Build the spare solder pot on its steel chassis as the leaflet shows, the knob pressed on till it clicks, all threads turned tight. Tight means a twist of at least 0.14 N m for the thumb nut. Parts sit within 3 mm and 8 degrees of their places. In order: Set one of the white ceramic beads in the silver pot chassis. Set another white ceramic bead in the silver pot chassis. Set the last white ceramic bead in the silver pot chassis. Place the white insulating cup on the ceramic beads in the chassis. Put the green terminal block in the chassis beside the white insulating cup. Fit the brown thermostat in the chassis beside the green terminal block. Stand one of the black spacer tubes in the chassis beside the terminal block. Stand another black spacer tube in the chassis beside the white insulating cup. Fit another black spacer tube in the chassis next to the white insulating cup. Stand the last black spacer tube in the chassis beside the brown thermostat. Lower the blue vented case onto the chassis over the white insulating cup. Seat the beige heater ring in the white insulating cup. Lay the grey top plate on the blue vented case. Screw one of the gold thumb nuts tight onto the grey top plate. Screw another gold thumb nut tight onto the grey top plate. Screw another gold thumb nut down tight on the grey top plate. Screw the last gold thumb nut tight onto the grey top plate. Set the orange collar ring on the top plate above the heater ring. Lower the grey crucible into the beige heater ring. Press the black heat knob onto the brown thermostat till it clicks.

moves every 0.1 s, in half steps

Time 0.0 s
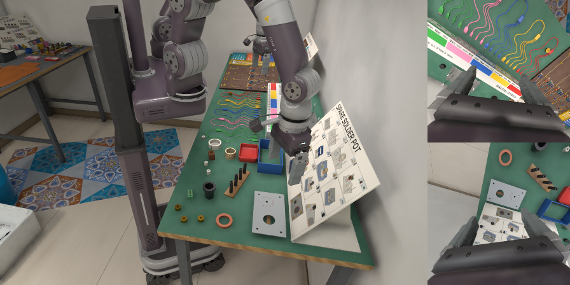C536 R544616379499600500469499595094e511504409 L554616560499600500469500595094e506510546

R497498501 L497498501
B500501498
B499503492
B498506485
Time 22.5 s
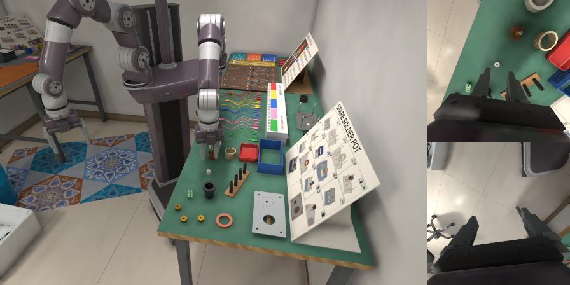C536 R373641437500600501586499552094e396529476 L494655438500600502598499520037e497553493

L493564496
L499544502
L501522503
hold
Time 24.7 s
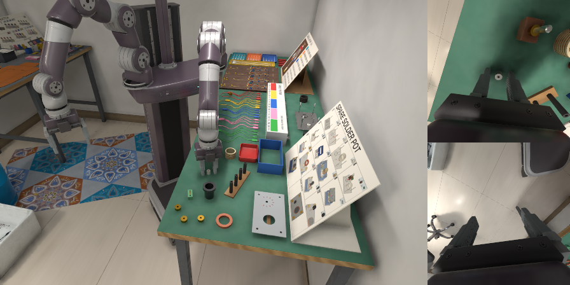C536 R374640437500600501586499552094e396529476 L494672438500600501598500520037e496566488

hold
L501498503500500500497
hold
L501498503500500500497
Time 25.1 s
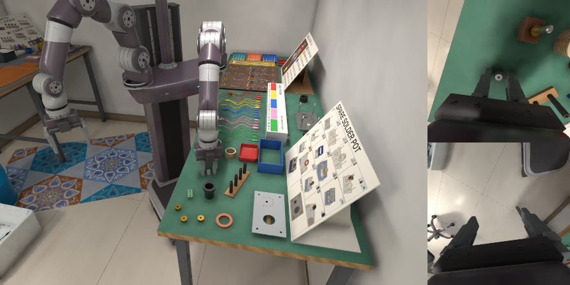C536 R374640437500600501586499552094e396529476 L494672438500600501598500520031e496566488

hold
L501498503500500500497
hold
L501498503500500500497
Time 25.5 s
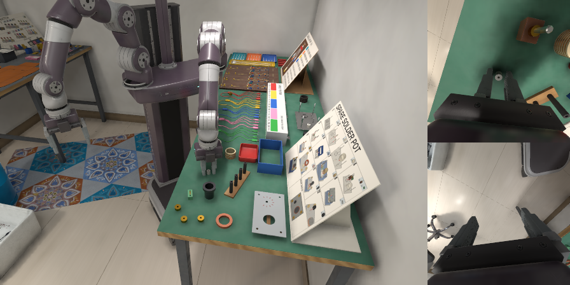C536 R374640437500600501586499552094e396529476 L494672438500600501598500520025e496566488

hold
L501498503498500499497
hold
L501498503499500502497
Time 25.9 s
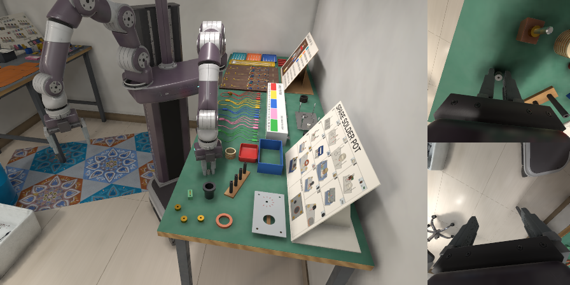C536 R374640437500600501586499552094e396529476 L494672438500600501598500520019e496566489

hold
L502498501500500500497
hold
L499498502500500500497
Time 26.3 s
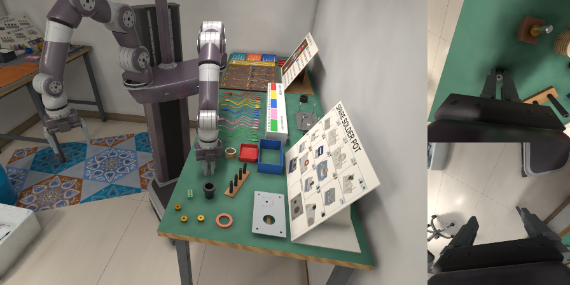C536 R374640437500600501586499552094e396529476 L494672438500600501598500520014e496566488

hold
L501498503500500500497
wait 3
L501500503
hold
hold
L501478503
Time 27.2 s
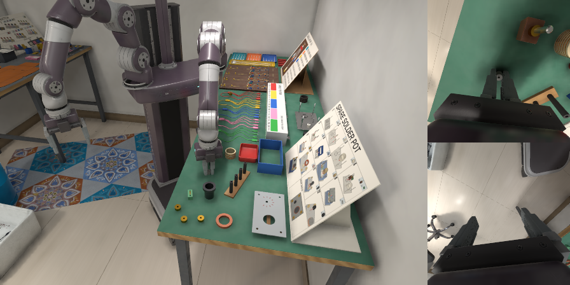C536 R374640437500600501586499552094e396529476 L494672438500600501598500520014e496566488

L501454503
L501428503
L504410505
L516406515
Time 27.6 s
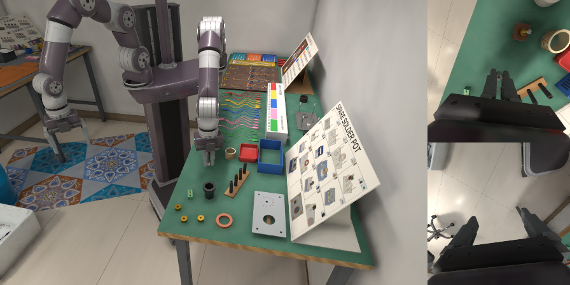C536 R374640437500600501586499552094e396529476 L494658438500600500598500520014e496556492

L537418528
L561450546
L580482557
L589496566
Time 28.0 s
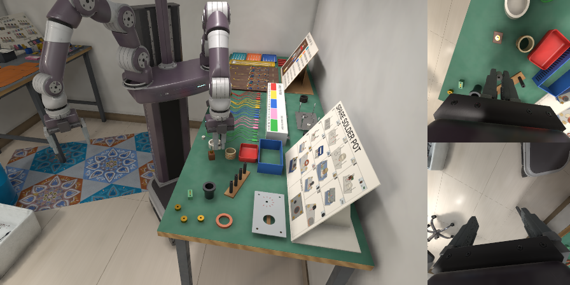C536 R374640437500600501586499552094e396529476 L506647447500600500598500520014e503543499

L589500566
L589500566501502498500
L588500567
L588500567
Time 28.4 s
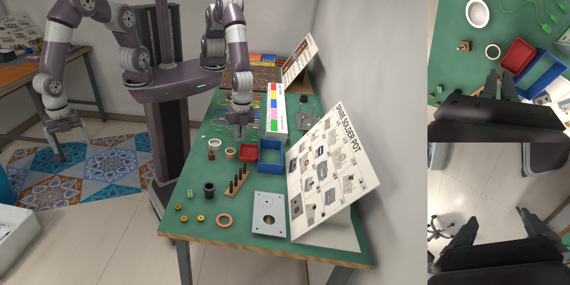C536 R374640437500600501586499552094e396529475 L525647460500600500598500519014e514538506

L589500566
L590500564
L590500567
L589500566
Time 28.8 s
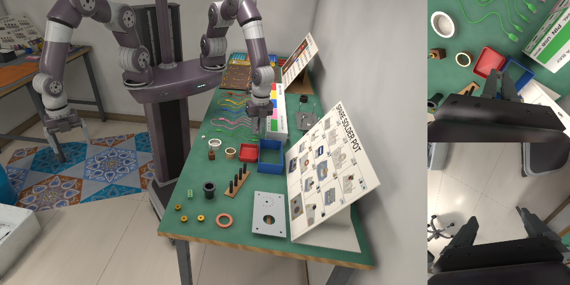C536 R374640437500600501586499552094e396529475 L544647473499600500598501519014e525535513

L590500567
L590500567
L589500566501502498500
L589500566
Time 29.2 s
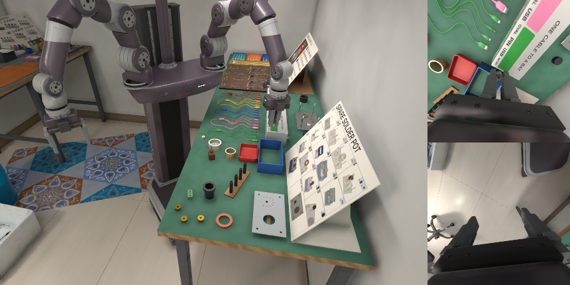C536 R374640437500600501586499552094e395529475 L563647487499600500598501519014e535535521

L589500568
L590500567
L590500567
L589500566
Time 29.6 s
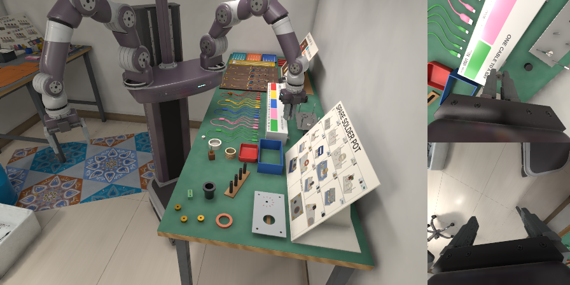C536 R374640437500600501586499552094e395529475 L582647500499600500598501518014e546537528

L589498566
L589498566
L590500567
L590500567503502499500
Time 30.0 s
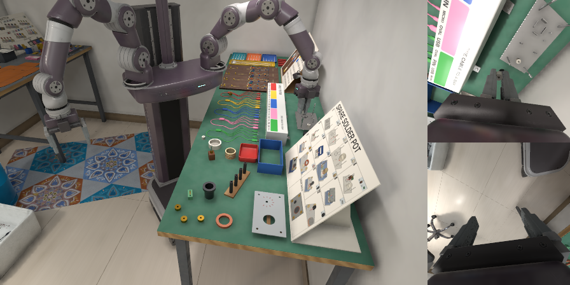C536 R374640437500600501586499552094e395529475 L601647514499600500598501518014e556542536

L587502565
L580510560
L570522554
L547542537
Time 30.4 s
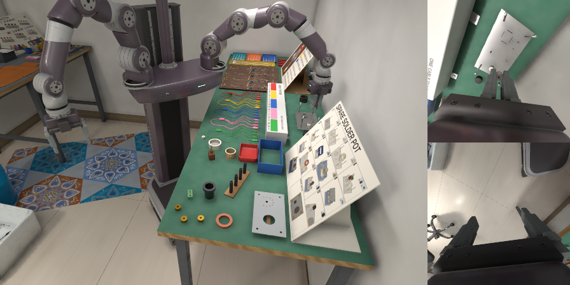C536 R374640438500600501586499552094e395529475 L618650526498600500598502517014e566551543

L523560519
L508556505
L502540501
L499520502
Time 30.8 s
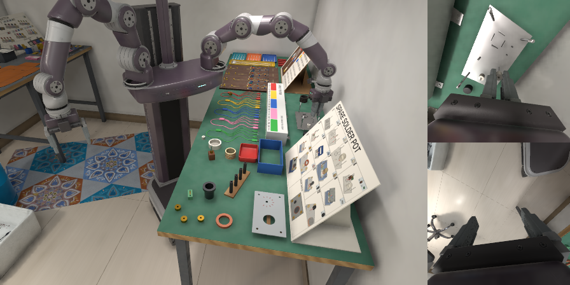C536 R374640437500600501586499552094e396529475 L622661528499600501598501517014e570561543

L499506502
hold
hold
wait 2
L497498501
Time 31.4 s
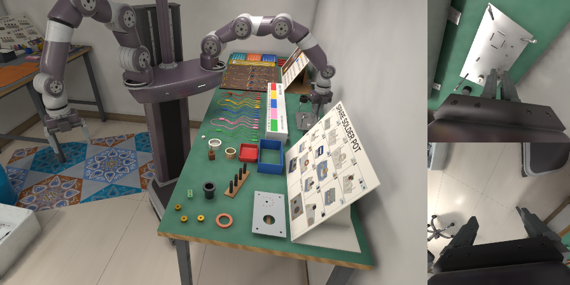C536 R374640437500600501586499552094e396529475 L622662528499600501598501517014e570561543

hold
hold
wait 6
L499502502
L499504502
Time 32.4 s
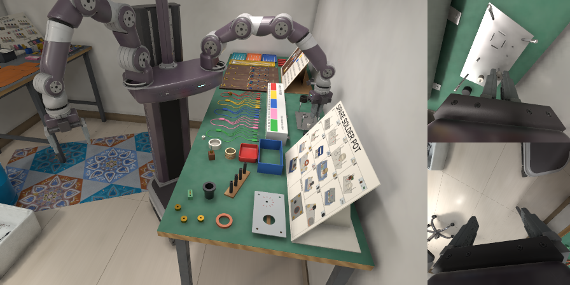C536 R374640438500600501586499552094e396529475 L621663528499600501598501517014e570561543

L499506502
L499508502
L499508502
L499506502
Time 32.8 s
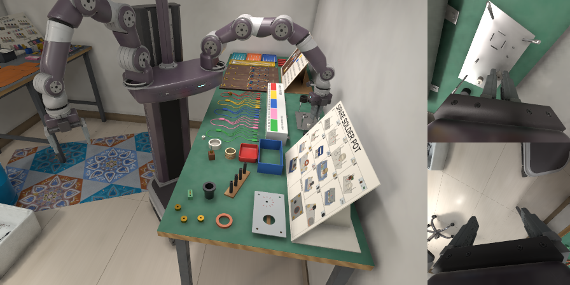C536 R374640438500600501586499552094e396529475 L621664528499600501598501517014e570563543

L497504501
hold
hold
hold
L499508502
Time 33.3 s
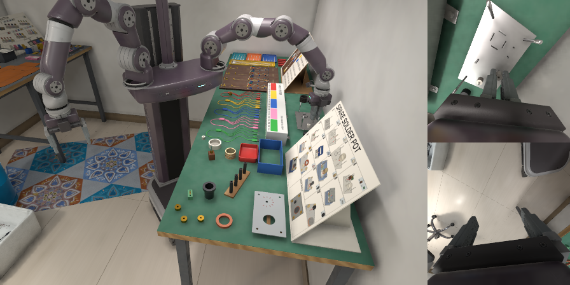C536 R374640438500600501586499552094e396529475 L621665528499600501598501517014e570563543

L499518502
L499520502
L499516502498500499500
L499508502
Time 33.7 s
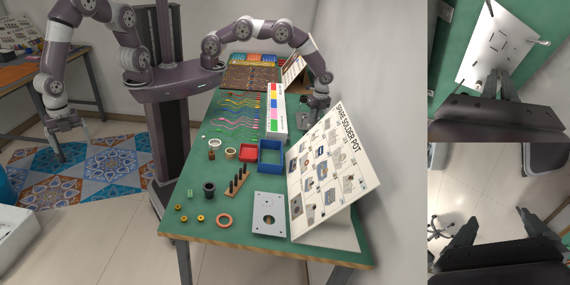C536 R374640437500600501586499552094e396529475 L621669528499600500598501517014e571566543

L499502502500500500509
hold
hold
hold
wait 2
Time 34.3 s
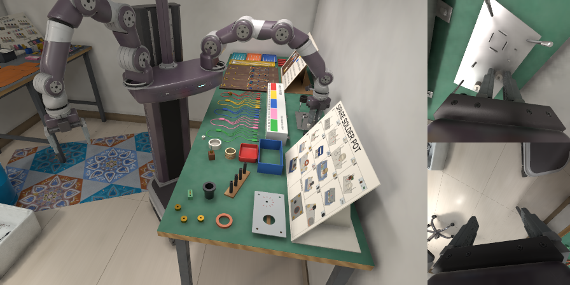C536 R374640438500600501586499552094e396529475 L621670528499600500598501517023e571567543

L499476502
L499452502
L497428501
L491412499
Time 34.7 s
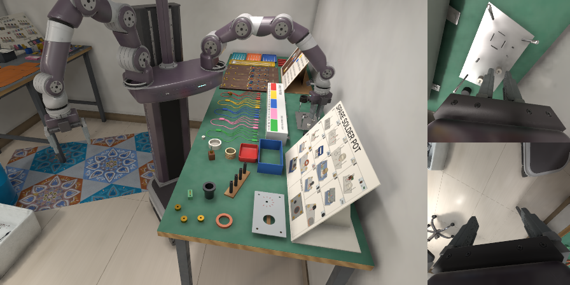C536 R374640438500600501586499552094e396529475 L621661528499600500598501517023e569560543

L465420492
L434440484500502500500
L411468479500504500500
L399488476499504502503
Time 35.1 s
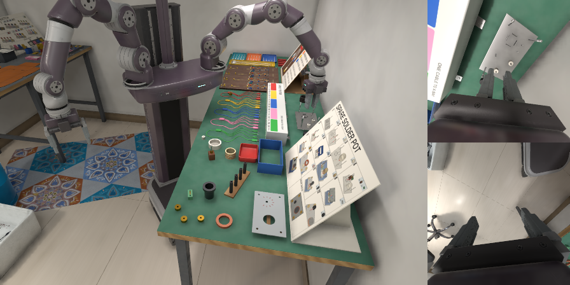C536 R374640438500600501586500552094e396529475 L609648525501600500599499516023e560544542

L395498476
L393500475501504503503
L393500475
L395500476499504502500
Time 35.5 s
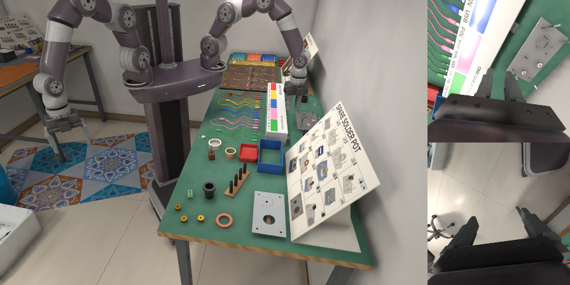C536 R374640437500600501586499552094e396529475 L587648520500600501599500514028e549535539

L395500476499504502500
L393500475
L393500475499504502500
L393502475499504502503
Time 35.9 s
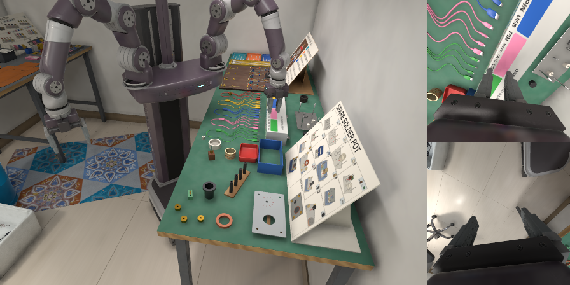C536 R374640437500600501586499552094e396529475 L564648515501600501599499511028e537529535

L393502475501504503500
L394500473
L395500476498504503500
L395500476498504503503
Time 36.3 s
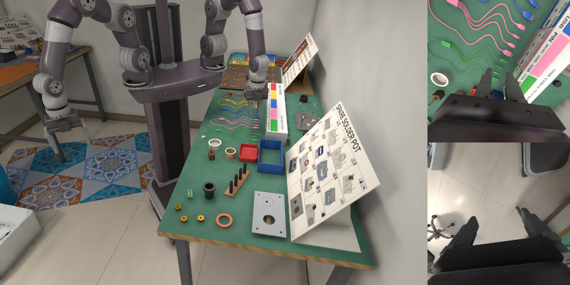C536 R374640437500600501586499552094e396529475 L541648509501600501600499508031e524526530

L393500475
L393500475499502502500
L393500475498504503500
L393500475500504504500
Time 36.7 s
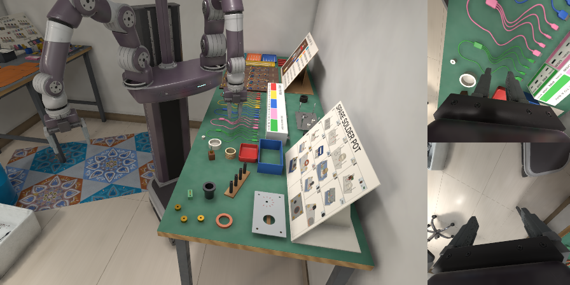C536 R374640437500600501586499552094e396529475 L519648504501600501600499506034e511525526

L392502476500504504500
L393502475498504503503
L395506476498504503500
L401514477
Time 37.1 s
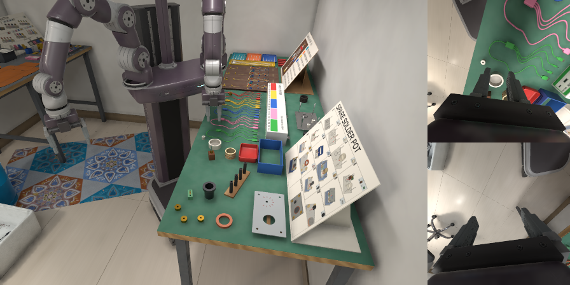C536 R374640437500600501586499552094e396529475 L496649498502600501600498504037e497526523

Re500502500 L429544486501502503500e453532447
L460570492
L485564498
L494544501
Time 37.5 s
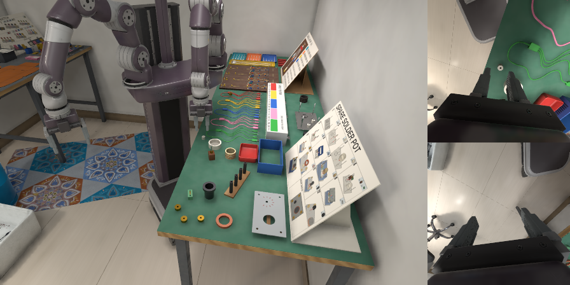C536 R374641437500600501586499552094e396529476 L486660496501600502600498503037e489535512

L499522502
hold
L499500502499500502500
hold
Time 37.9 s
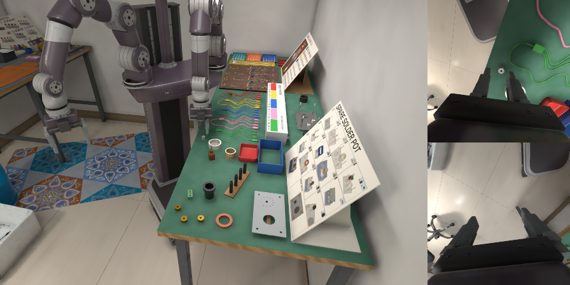C536 R374640438500600501586499552094e396529476 L486663496501600501600499503037e488537510

L502500501
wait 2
L501498503
hold
L502498504
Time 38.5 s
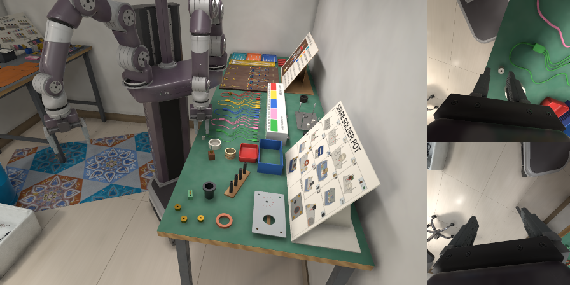C536 R374640437500600501586499552094e396529476 L486663496500600501600500503037e489537510

hold
hold
hold
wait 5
L506514502
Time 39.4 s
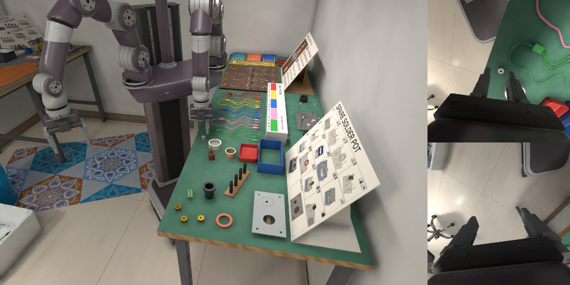C536 R374640437500600501586499552094e396529476 L486664496500600501600500503037e489537510

L509530501
L507536500
L504532500e500530488
Re498500499 L502518501e501518503
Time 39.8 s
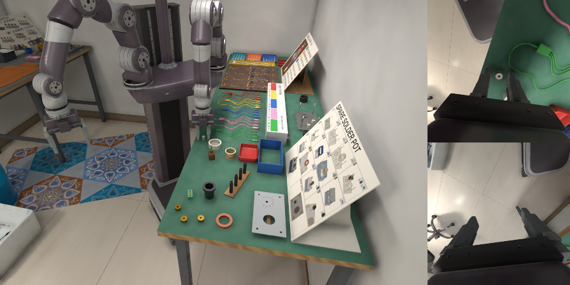C536 R374641437500600501586499552094e396529476 L487671496500600502600500503037e489544506

Le500506507
hold
hold
L502498501500500500497
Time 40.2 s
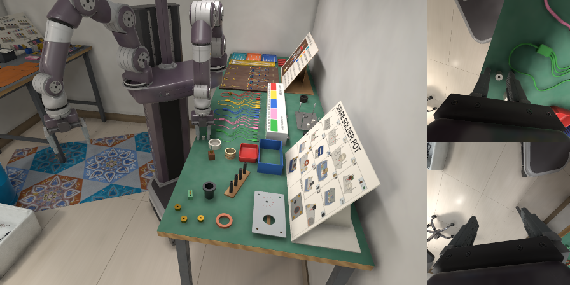C536 R374640437500600501586499552094e396529476 L487671496500600501600500503037e489545507

hold
L501498503500500500497
hold
L501500503499500502497
